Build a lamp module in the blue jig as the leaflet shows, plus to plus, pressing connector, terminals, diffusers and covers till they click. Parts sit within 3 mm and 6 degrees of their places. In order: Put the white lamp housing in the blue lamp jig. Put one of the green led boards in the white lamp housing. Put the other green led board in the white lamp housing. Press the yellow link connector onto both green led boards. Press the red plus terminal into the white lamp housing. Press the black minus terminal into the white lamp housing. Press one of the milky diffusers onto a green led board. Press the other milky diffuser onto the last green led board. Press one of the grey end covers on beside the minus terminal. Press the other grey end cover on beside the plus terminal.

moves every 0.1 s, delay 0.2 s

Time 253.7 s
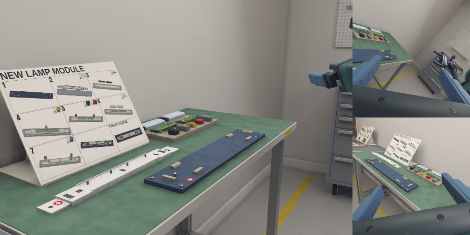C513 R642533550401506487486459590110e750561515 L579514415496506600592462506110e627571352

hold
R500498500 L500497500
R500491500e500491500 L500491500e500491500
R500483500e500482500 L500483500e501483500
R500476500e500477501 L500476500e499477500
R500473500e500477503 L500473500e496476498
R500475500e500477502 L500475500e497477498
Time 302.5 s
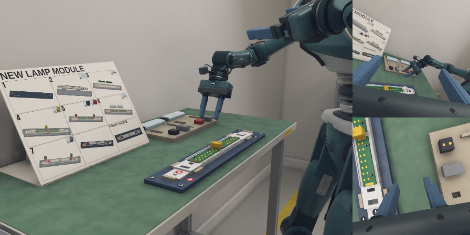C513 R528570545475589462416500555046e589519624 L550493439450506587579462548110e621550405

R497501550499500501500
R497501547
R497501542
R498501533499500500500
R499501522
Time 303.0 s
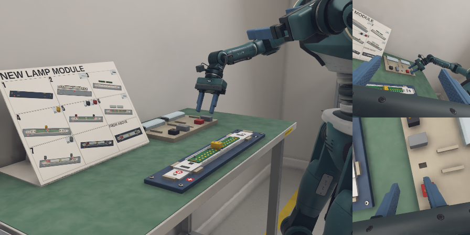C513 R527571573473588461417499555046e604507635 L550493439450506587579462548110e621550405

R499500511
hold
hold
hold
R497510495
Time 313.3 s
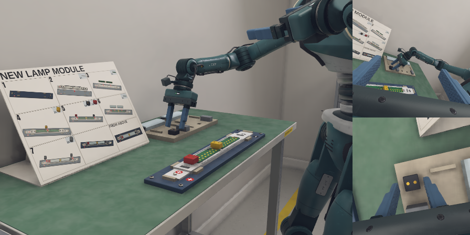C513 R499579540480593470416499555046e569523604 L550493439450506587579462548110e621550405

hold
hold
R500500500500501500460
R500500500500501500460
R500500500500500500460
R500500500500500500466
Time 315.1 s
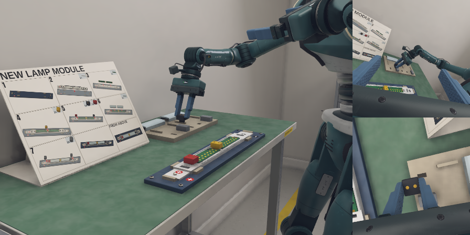C513 R508568537479593470417499556029e571520609 L550493439450506587579462548110e621550405

R554505492
R554504492
R551504493
R547504493
R536503494
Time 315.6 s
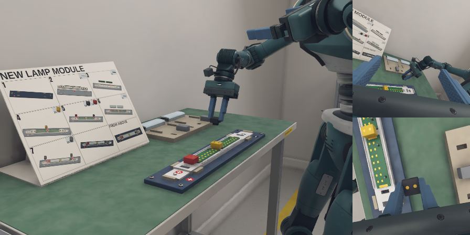C513 R537570533479593469417500555029e582523617 L550493439450506587579462548110e621550405

R525502496
R512501498
R504500500
hold
R500500500
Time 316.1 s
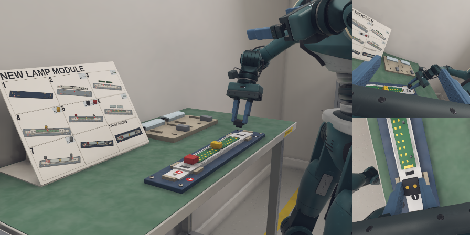C513 R554572530480593469416500555029e587526619 L550493439450506587579462548110e621550405

R499501498
R496505493
R493510488
R493511487501500501500
R495509489
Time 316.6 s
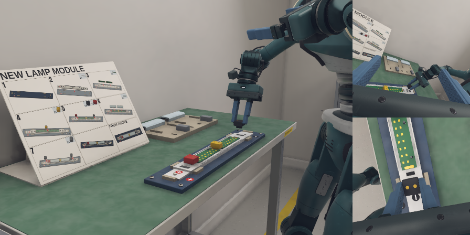C513 R553572529480593469416500555029e587526618 L550493439450506587579462548110e621550405

R497508493
R499508498
R500507500
R500506500
R500506500
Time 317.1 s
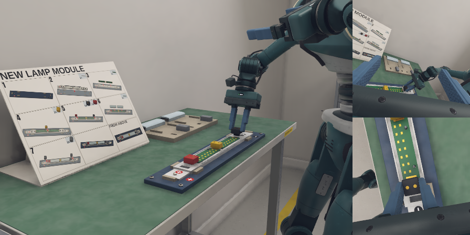C513 R551577524479593470416499555029e584530613 L550493439450506587579462548110e621550405

R500507500
R500509500
R500507500
hold
hold
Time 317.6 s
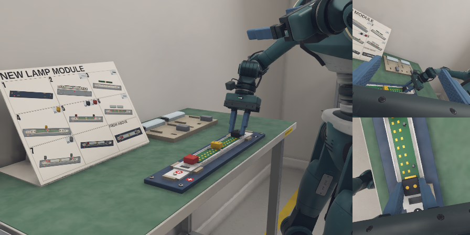C513 R550580525479593469416499555029e585531613 L550493439450506587579462548110e621550405

hold
R501503500
R501500500500500500515
R501500500500500500511
R500499499500500500500
hold
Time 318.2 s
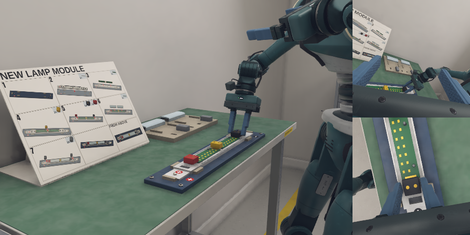C513 R551580525479593469416499555039e585531613 L550494439450506587579462548110e621550405

R499499500
hold
hold
hold
R500488502500500500521
R497476505
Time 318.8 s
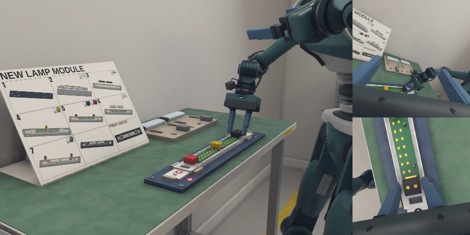C513 R551580525479593470416499555040e585531613 L550493439450506587579462548110e621550405

R484474513
R469480520499500500500
R458490525498500501500
R455497526
R455501527499499501500
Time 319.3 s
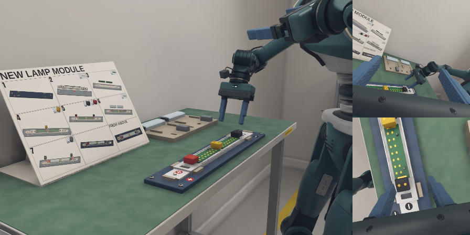C513 R544570530479593469416500555061e583525616 L550493439450506587579462548110e621550405

R453501528499499501500
R453501528498500501500
R453500527
R454501526499500501500
R454501527499500501500
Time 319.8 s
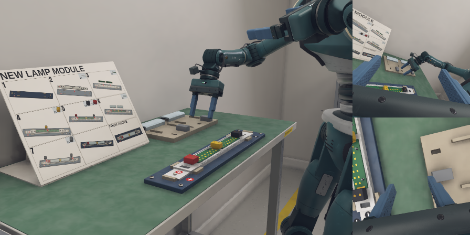C513 R519570545478591466416500554061e582520619 L550493439450506587579462548110e621550405

R454501527498500501500
R454500527
R455500526499500501500
R460501524499500501500
R469501519
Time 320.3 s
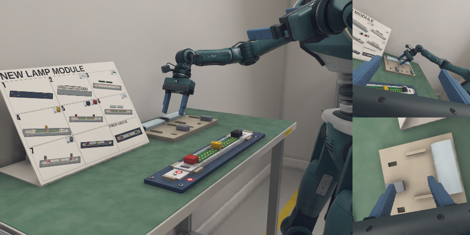C513 R492570561477590463416501554061e572518611 L550493439450506587579462548110e621550405

R479501512500500501500
R490500506
R497500502
hold
hold
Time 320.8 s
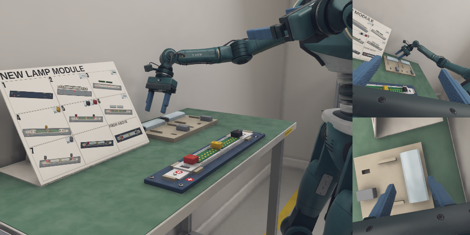C513 R480570568476589462416500554061e566516606 L550493439450506587579462548110e621550405

R496511497500501501500
R492520494
R493522493
R494518493500501501500
R495515494
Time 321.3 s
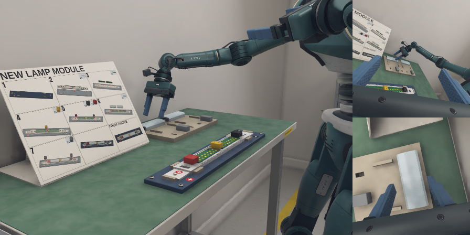C513 R478577566475589462416500555061e565518602 L550493439450506587579462548110e621550405

R496511495
R498506497
R500503499501500500500
hold
R500499500500500500460
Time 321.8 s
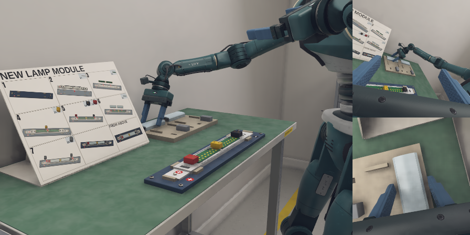C513 R476582564474589463417499555061e563520598 L550493439450506587579462548110e621550405

R500499500500500500460
R500500500500500500460
R500500500500500500460
R500500500500500500490
R500500500500500500490
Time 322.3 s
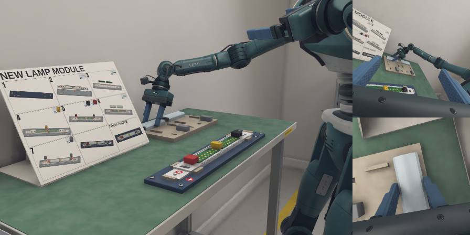C513 R476582564474589463417499555046e563520598 L550493439450506587579462548110e621550405

R500500500500500500490
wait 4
R499487500
R501474499
R507466489
R515469477
R521481464
R525495456
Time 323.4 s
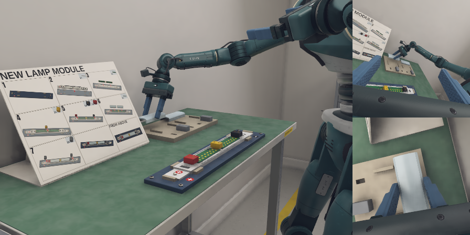C513 R477573562474589463417499555046e564517602 L550493439450506587579462548110e621550405

R527501451
R525502450
R523502449
R522502448
R522502448
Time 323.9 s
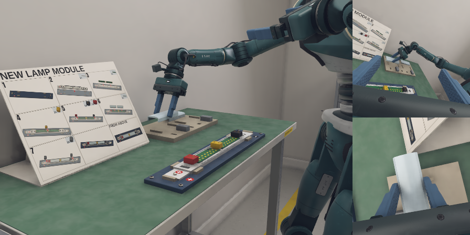C513 R491568537474589463417499555046e565520601 L550493439450506587579462548110e621550405

R521502449
R521502448
R521502448
R521502449
R519502454
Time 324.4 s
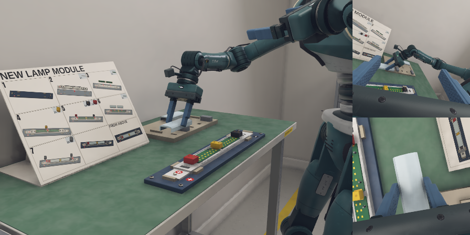C513 R502570508475589463417499555046e560524588 L550493439450506587579462548110e621550405

R515501463499500500500
R510500475
R505500487
hold
hold
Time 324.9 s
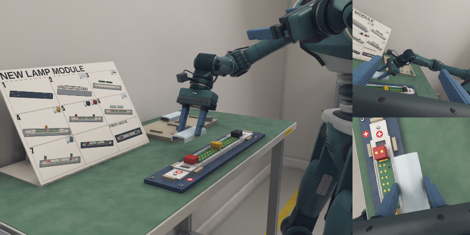C513 R510570490475589462417500555046e558526577 L550493439450506587579462548110e621550405

hold
R506502494
R513504488
R519505482
R520506480501500499500
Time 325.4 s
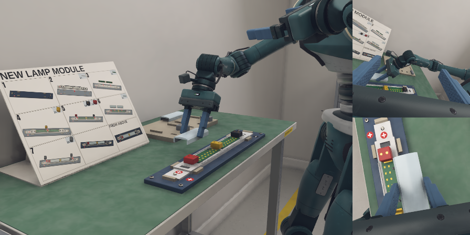C513 R513571486475589462417500555046e558527575 L550493439450506587579462548110e621550405

R517505483
R512504488
R506505495
R502507498
R500508500
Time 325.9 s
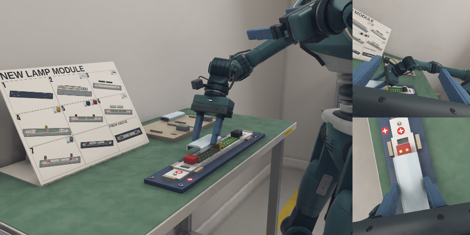C513 R520574478476590463417500555046e559529569 L550493439450506587579462548110e621550405

R500508500
R500509500
R500510500
R500510500
R500509500
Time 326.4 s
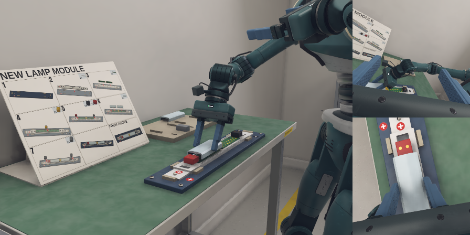C513 R520578478476590463417500555046e560531569 L550493439450506587579462548110e621550405

R500506500
hold
hold
R501502500
R501500500500500499514
R501500500500500499511
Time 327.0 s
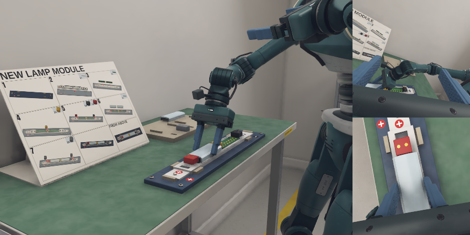C513 R520580478475589463417499555046e561532569 L550493439450506587579462548110e621550405

hold
hold
hold
hold
R500487502
R501476506500500500504
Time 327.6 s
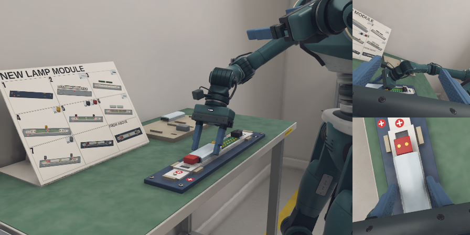C513 R520580478476590463417500555057e561532569 L550493439450506587579462548110e621550405

R498472520
R496477534
R493486545
R492496550501500499500
R490501552
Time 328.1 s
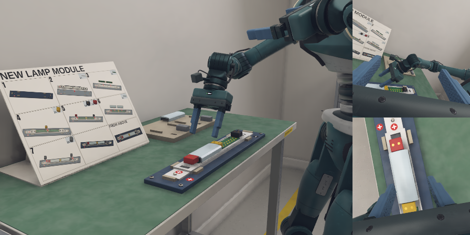C513 R519569492475589463417500555061e560527582 L550493439450506587579462548110e621550405

R490501553
R491501552
R491501552501500500500
R490501552
R490501552501500499500
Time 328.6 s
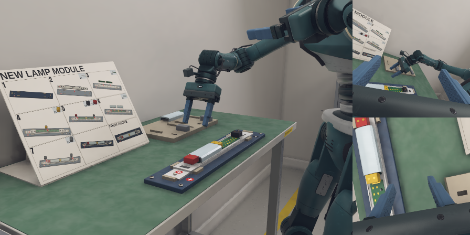C513 R514569520476590464417500555061e568523603 L550493439450506587579462548110e621550405

R490501553
R491501553501500499500
R491501552
R490500551
R490501552
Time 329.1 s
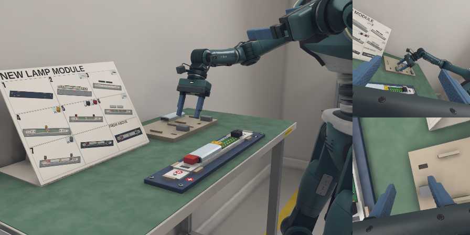C513 R510569545477591465417500555061e576519615 L550493439450506587579462548110e621550405

R490501552501500499500
R491501553
R490500552
R491501552501501500500
R491500551
